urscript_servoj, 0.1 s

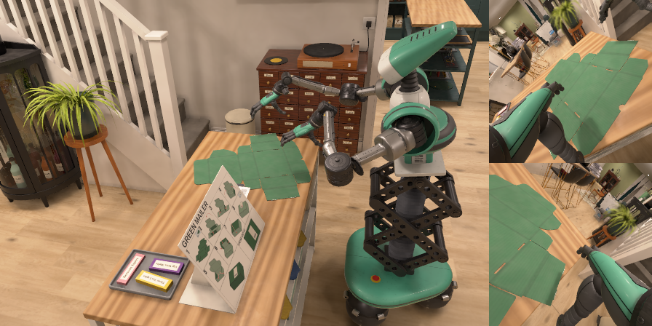R joints 66 30 -32 67 49 -75 -4, 686 -251 914, -3 0 -100, 95 31 -3, 96, tips 15 -37 106, 21 130 107, 4 130 108, -13 131 105, -31 125 83. L joints 77 38 -70 124 43 -97 75, 467 53 938, 0 0 -100, -100 0 0, 96, tips 15 36 106, 21 -130 107, 4 -131 108, -13 -131 105, -31 -125 83. Torso joints 220. Base. Camera 248 1603 1884, 25 -80 -55, -96 -26 -6
servoj([1.1596, 0.5254, -0.5627, 1.1712, 0.8583, -1.3135, -0.0670]) # right
rq_move(0) # right
set_thumb([0.015, -0.037, 0.106]) # right
set_index([0.021, 0.130, 0.107]) # right
set_middle([0.004, 0.130, 0.108]) # right
set_ring([-0.013, 0.131, 0.105]) # right
set_little([-0.031, 0.125, 0.083]) # right
servoj([1.3492, 0.6615, -1.2161, 2.1652, 0.7439, -1.6928, 1.3020]) # left
rq_move(0) # left
set_thumb([0.015, 0.036, 0.106]) # left
set_index([0.021, -0.130, 0.107]) # left
set_middle([0.004, -0.131, 0.108]) # left
set_ring([-0.013, -0.131, 0.105]) # left
set_little([-0.031, -0.125, 0.083]) # left
set_torso([0.220])
set_base([0.000, 0.000, 0.0000])

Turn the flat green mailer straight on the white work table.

servoj([1.1856, 0.4449, -0.5630, 1.1171, 0.8199, -1.3469, -0.0961]) # right
servoj([1.3488, 0.6613, -1.2161, 2.1640, 0.7440, -1.6919, 1.3017]) # left
set_thumb([0.014, 0.037, 0.106]) # left
set_middle([0.004, -0.130, 0.108]) # left
set_ring([-0.013, -0.130, 0.105]) # left
set_little([-0.031, -0.125, 0.084]) # left
set_base([0.000, 0.000, 0.0001])
